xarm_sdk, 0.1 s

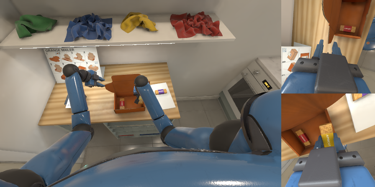R 510 -104 126, 15 -3 -99, -31 -95 -2, 36. L 616 146 225, 22 -46 -86, -95 11 -31, 32. Base. Camera 96 -14 854, 52 -11 -85, -21 -98 0
right.set_servo_cartesian([510.1, -104.2, 126.4, -179.1, -8.5, -18.3])
right.set_gripper_position(321)
left.set_servo_cartesian([616.0, 146.2, 225.4, -160.4, -24.4, -105.0])
left.set_gripper_position(289)
base.move(0.0, 0.0, 0.0)

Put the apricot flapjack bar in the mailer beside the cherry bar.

right.set_servo_cartesian([520.2, -53.4, 122.1, -179.1, -8.0, -11.2])
right.set_gripper_position(296)
left.set_servo_cartesian([616.8, 146.0, 224.9, -160.4, -24.5, -105.0])
base.move(0.0, 0.1, 0.0)
